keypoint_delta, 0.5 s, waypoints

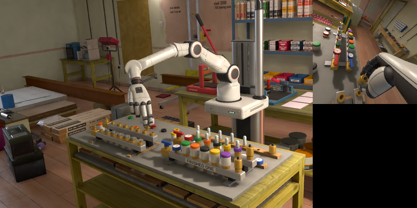R -95 548 1658, 2 100 1, 18 0 -98, 23, tips 21 44 176, 33 89 178, 9 88 177, -14 61 80, -31 59 72. Base. Camera 742, -2 27 96, 100 8 0

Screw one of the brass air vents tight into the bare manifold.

R456538507502501484491500513t502518495i498490497m499492497r500500500l501500501 B500500500
